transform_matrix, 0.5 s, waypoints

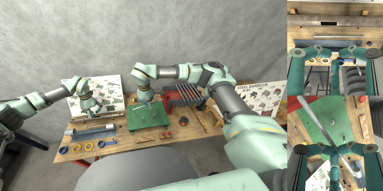R 478 -100 1050, 5 -15 -99, -61 78 -15, 5, tips 0 -10 132, 12 7 132, -7 2 132. L 531 252 953, -11 0 -99, 51 -86 -5, 18, tips 0 17 133, 15 -8 132, -15 -8 132. Base. Camera 107 -12 1522, 68 -12 -72, -16 -99 0
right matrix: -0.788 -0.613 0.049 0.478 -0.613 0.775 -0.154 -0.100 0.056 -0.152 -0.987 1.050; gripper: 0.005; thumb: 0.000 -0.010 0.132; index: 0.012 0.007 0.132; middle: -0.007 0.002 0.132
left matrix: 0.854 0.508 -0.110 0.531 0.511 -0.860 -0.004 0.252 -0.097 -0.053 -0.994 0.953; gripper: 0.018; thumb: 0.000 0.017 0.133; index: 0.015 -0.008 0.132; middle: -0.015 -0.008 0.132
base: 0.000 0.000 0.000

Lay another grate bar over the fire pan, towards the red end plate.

right matrix: -1.000 -0.001 0.028 0.545 -0.006 0.980 -0.197 -0.204 -0.027 -0.197 -0.980 1.066; gripper: 0.000; thumb: 0.000 -0.009 0.130; index: 0.008 0.005 0.129; middle: -0.003 0.002 0.129
left matrix: 0.854 0.508 -0.111 0.531 0.511 -0.860 -0.003 0.252 -0.097 -0.054 -0.994 0.953; middle: -0.014 -0.008 0.132
